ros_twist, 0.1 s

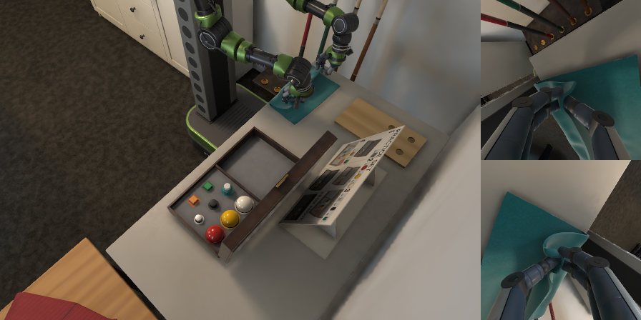R 457 -97 53, -47 4 -88, -77 -52 38, 0, tips 0 -11 144, 12 4 147, -12 4 147. L 458 128 60, -43 4 -90, 78 -49 -39, 0, tips 0 7 145, 12 -5 147, -12 -4 147. Base. Camera 946 -882 1120, -36 36 -86, 74 68 -3

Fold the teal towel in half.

right_twist: {linear: {x: 0.015, y: -0.002, z: -0.013}, angular: {x: -0.01, y: 0.04, z: 0.00}}
right_gripper: {position: 0.000}
right_thumb: {thumb_x: 0.000, thumb_y: 0.000, thumb_z: 0.000}
right_index: {index_x: 0.000, index_y: 0.000, index_z: 0.000}
right_middle: {middle_x: 0.000, middle_y: 0.000, middle_z: 0.000}
left_twist: {linear: {x: 0.043, y: -0.001, z: -0.023}, angular: {x: 0.00, y: 0.08, z: -0.02}}
left_gripper: {position: 0.000}
left_thumb: {thumb_x: 0.000, thumb_y: 0.000, thumb_z: 0.000}
left_index: {index_x: 0.000, index_y: 0.000, index_z: 0.000}
left_middle: {middle_x: 0.000, middle_y: 0.000, middle_z: 0.000}
cmd_vel: {linear: {x: 0.000, y: 0.000}, angular: {z: 0.00}}
